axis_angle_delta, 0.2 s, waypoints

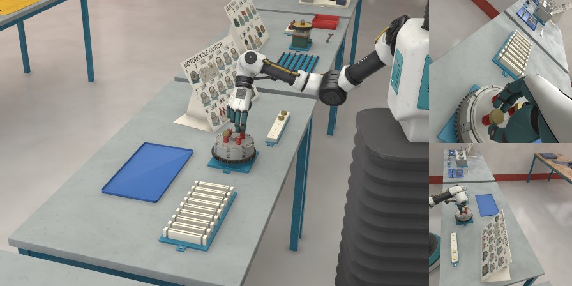R 489 -337 128, 1 -1 -100, 21 98 -1, 26, tips 15 26 124, 23 67 125, 6 68 126, -10 40 65, -21 40 58. Base. Camera 482 1543 1054, 5 -88 -47, -100 -6 1

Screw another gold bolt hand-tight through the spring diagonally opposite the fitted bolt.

position: 0.1 0.1 0.1; rotation: 0.04 0.04 1.00 14.0; gripper: 2.6; thumb: 0.0 -0.1 0.0; index: 0.0 -0.1 0.0; middle: 0.1 -0.1 -0.1; ring: 0.0 0.0 0.0; little: 0.0 0.0 0.1
base: 0.0 0.0 0.0
